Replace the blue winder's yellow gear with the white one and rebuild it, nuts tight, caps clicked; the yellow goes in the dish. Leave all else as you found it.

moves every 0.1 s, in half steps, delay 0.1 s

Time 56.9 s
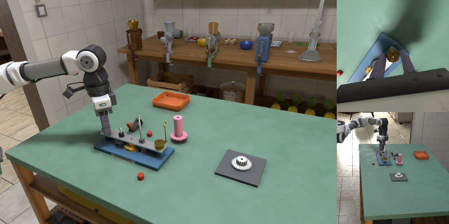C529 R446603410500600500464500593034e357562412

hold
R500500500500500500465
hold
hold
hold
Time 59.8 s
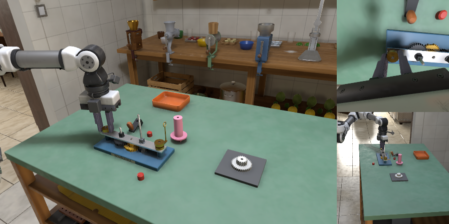C529 R446603410500600500600500500025e355543406

R501500502502378499500e501494497
R501500502502378499500e501504502
R501500502502386499500e501494497
R500500500500426500500
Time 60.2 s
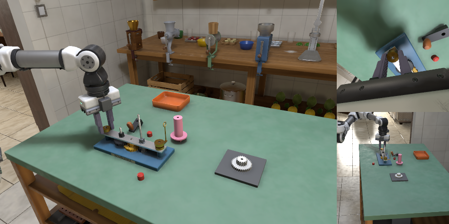C529 R446603410500600500565500576025e355543406

hold
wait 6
R497500499500500500510
hold
hold
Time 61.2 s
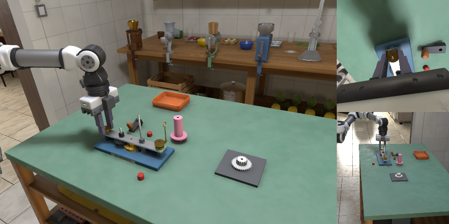C529 R446603410500600500555500584025e355542405

hold
hold
hold
R501500502500526500500
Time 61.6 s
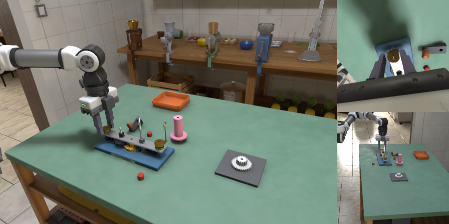C529 R446603410500600500555500584035e355542405

R501500502500574500500
R502500499500608500500e502546518
R499500498500620500500
R500500500500622500500
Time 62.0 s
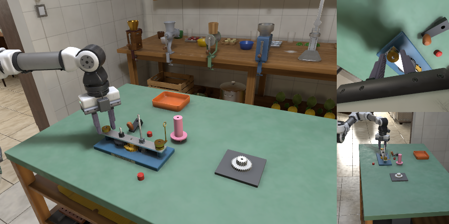C529 R446603410500600500595500531035e355550408

R500500500501622502500
R500500500501622502500e510546516
R500500500500622500500e501532508
R500502500498622501500e498504501
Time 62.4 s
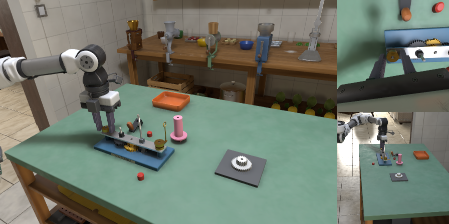C529 R446603410500600500584500446035e356558411

R500500500498622501500
R500500500500622500500e499496498
R500500500500622500500
R500500500500622500500e502496499
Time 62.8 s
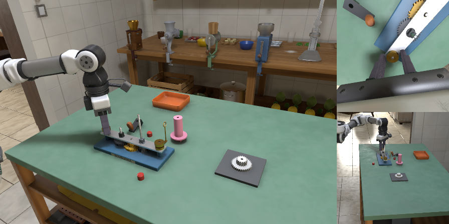C529 R446603410500600500511500401035e356558411

R500500500498622501500e497496499
R498500501500620500500e499498498
R500500500500620500500e499494498
R500500500500622500500
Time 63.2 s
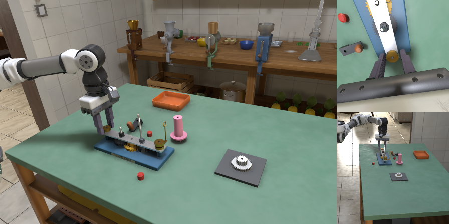C529 R446603410501600500430500429035e356557410

R500500500501622502500e503500501
R500500500501622502500e503500501
R500500500498622501500e501506502
R500500500498622501500e502496499
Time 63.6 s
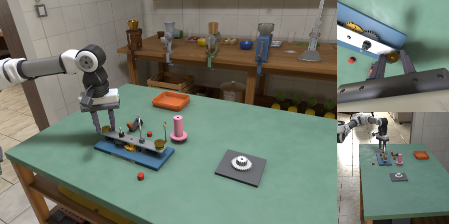C529 R446603410500600500400500510035e356559411

R500500500500622500500
R500500500500622500500e501490497
R500500500500622500500e499494498
R500500500500596500500
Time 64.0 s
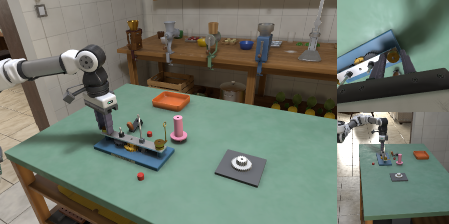C529 R446603410500600500445500583035e356557410

R500500500500548500500
hold
R500500500500502500500
hold
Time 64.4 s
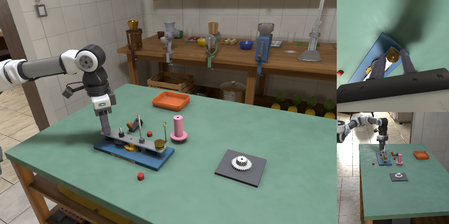C529 R446603410500600500464500593035e356559411

hold
R500500500500498500465
hold
hold
hold
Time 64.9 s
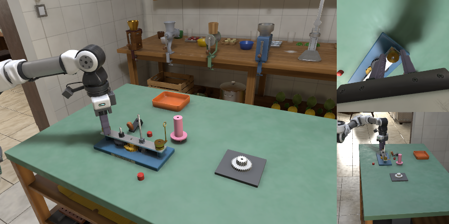C529 R446603410500600500464500593035e356559411

hold
hold
R500500500500474500500
R500500500500428500500
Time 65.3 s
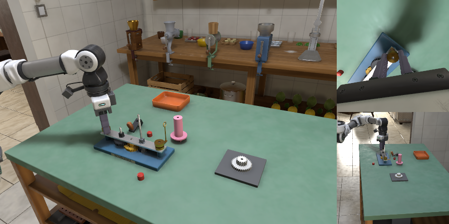C529 R446603410500600500462500593026e356559411

R500500500500392500500
R500500500500380500500e497454486
R500500500500378500500
R500500500500378500500
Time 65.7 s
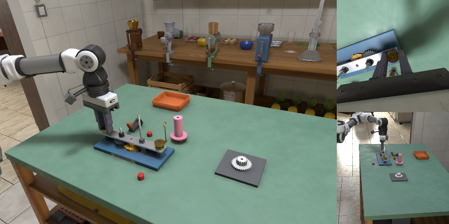C529 R446603410500600500409500541026e355550408

R500500500502378499500
R500500500502378499500e501472489
R500500500500378500500e500484494
R500500500500378500500e498500501
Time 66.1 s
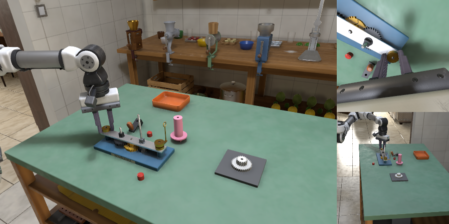C529 R446603410500600500411500454026e355543406

R498500501502378499500e497498499
R498500501502378499500e498504501
R498500501502378499500e499498498
R500500500500378500500e498502501
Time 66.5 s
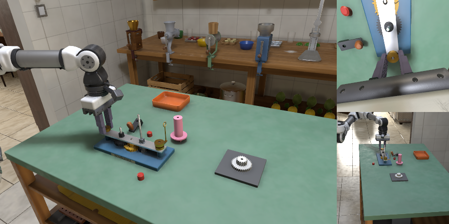C529 R446603410500600500479500402026e355543406

R499500498502378499500e499496498
R499500498502378499500e498502501
R497500499500378500500e499496498
R499500498500378500500e498502501
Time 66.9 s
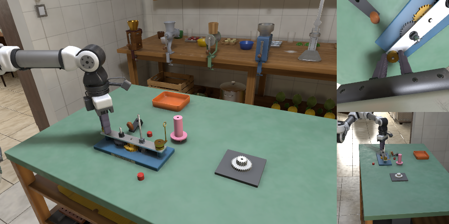C529 R446603410500600500563500422026e355543406

R499500498500378500500e499496498
R499500498500378500500e498502501
R500500500500378500500e499494498
R500500500500378500500e501502502
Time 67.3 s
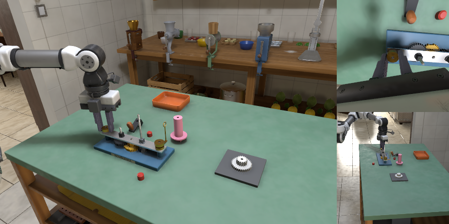C529 R446603410500600500600500500025e355543406

R500500500502378499500e497498499
R500500500502378499500e502482493
R500500500502404499500e500486494
R500500500500450500500
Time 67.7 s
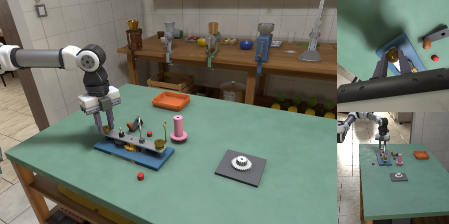C529 R446603410500600500564500577025e355541405

hold
hold
R500500500500500500510
hold
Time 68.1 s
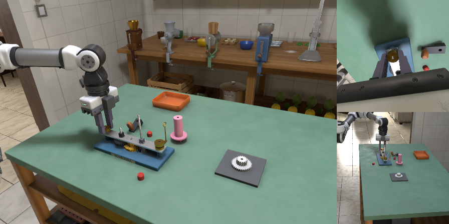C529 R446603410500600500554500584025e355541405

hold
hold
R500500500500510500500
R500500500500550500500
